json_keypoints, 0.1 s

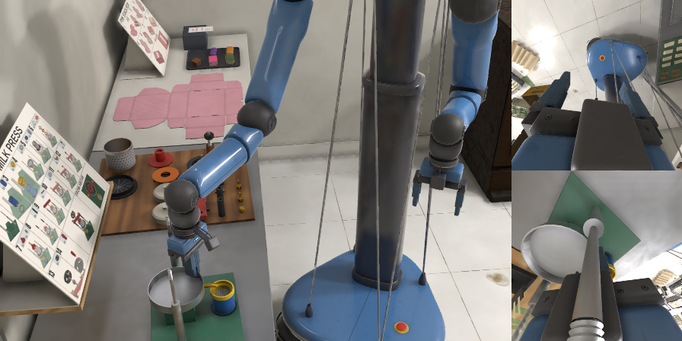R 621 -277 101, 0 0 -100, -99 10 0, 4. L 220 215 154, 0 0 -100, 0 -100 0, 94. Base. Camera 1492 370 1115, -73 -38 -57, -43 90 -5
{"right": {"points": [620.9, -277.0, 221.3, 632.9, -278.2, 101.3, 609.5, -275.8, 101.3]}, "left": {"points": [219.7, 215.2, 274.1, 219.6, 158.3, 154.1, 219.6, 272.3, 154.1]}, "base": [0.0, 0.0, 0.000]}

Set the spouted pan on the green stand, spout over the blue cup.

{"right": {"points": [620.0, -276.1, 220.9, 637.9, -277.9, 101.0, 602.6, -274.2, 100.9]}, "left": {"points": [219.5, 215.4, 274.1, 219.4, 158.4, 154.1, 219.4, 272.4, 154.1]}, "base": [-0.1, -0.1, 0.000]}
